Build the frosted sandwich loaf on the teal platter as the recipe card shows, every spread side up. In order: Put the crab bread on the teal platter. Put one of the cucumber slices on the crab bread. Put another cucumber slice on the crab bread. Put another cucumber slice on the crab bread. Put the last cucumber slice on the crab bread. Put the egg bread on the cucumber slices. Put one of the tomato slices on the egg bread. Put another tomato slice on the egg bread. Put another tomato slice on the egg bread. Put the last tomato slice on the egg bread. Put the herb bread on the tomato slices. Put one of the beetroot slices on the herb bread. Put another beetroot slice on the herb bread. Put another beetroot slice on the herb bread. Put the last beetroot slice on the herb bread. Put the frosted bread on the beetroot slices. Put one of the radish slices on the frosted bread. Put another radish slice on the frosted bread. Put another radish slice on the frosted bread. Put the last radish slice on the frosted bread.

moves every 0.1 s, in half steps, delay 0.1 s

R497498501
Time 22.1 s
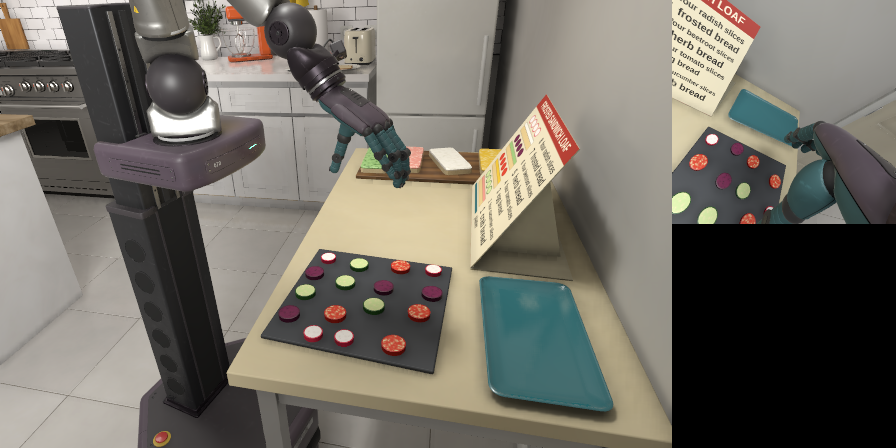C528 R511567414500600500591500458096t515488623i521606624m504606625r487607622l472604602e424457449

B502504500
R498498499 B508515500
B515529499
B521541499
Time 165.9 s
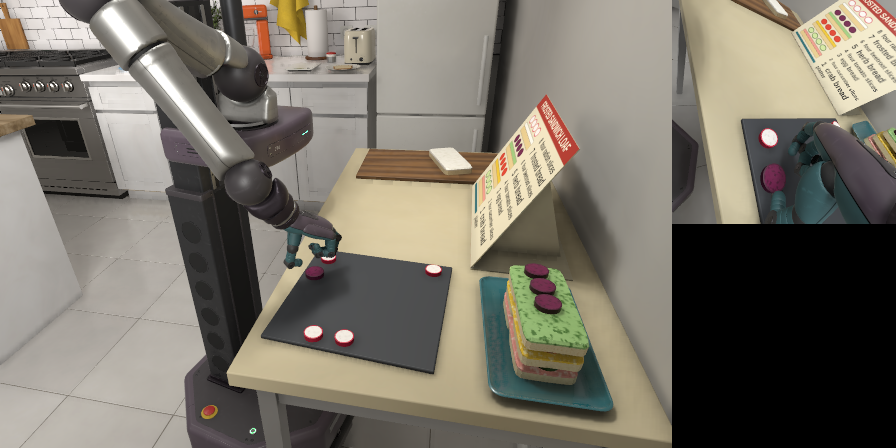C528 R485622432500600500586500550030t516516607i516578608m506543574r490540566l479539560e414498425

R499544502
R499534502
R500518500
hold
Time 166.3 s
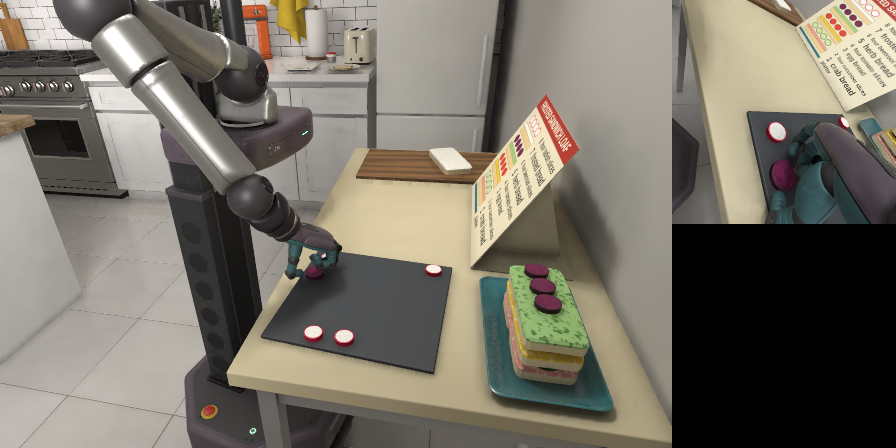C528 R485629432500600500586500550030t516516607i516578608m506543574r490540566l479539560e414504422

hold
hold
Rt501504500i501495500
R499500502t501505499
Ri501495500
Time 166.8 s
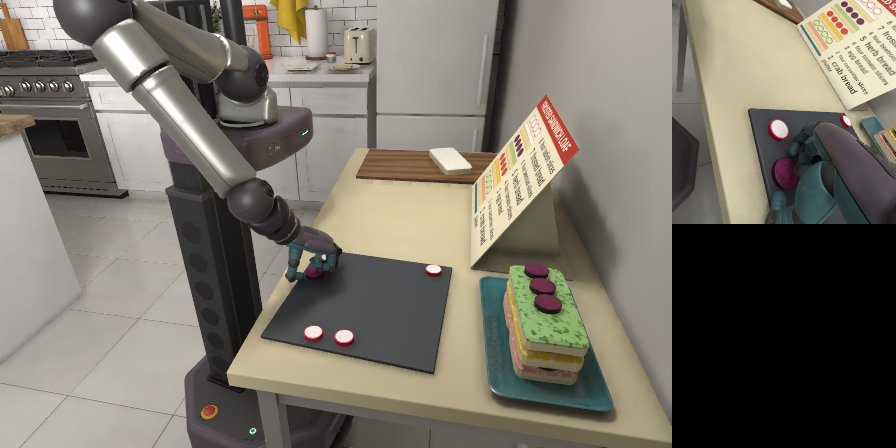C528 R485630432500600500586500550030t516516607i516578608m506543574r490540566l479539560e415505421

Rt500504500i500496500
Rt500499500i500499500
Rt499500500i500498499m500500498r500500498l500500498
Rt500500499m500500497r500500497
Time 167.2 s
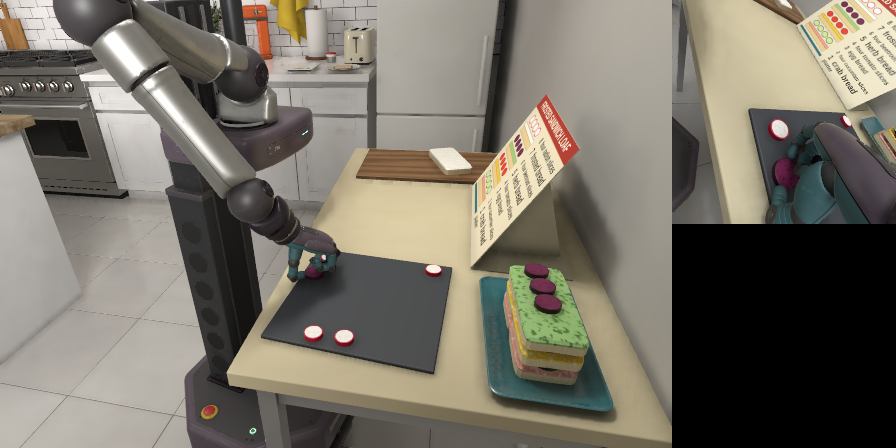C528 R485630432500600500586500550022t516520606i517572608m506543574r490540566l479539560e415505421

Rt500501500l500500497
Rt500502500i500498500m500500497r500500498
hold
Rt500502500
Ri500498500r499501499l500501499
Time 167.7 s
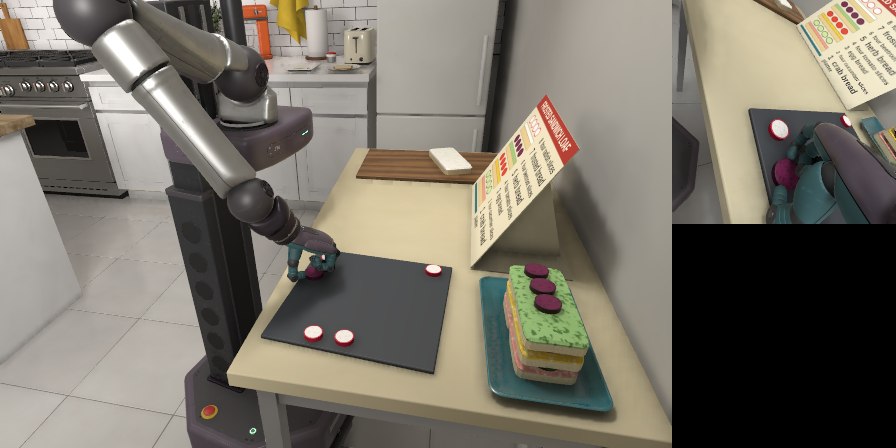C528 R485630432500600500586500550021t516521606i517571607m506543570r491540563l479539557e415505421

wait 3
R501502503l501499501
Rm500500501r500500501
hold
Rm500500502r500499502l500500501
Ri500499500l500500501
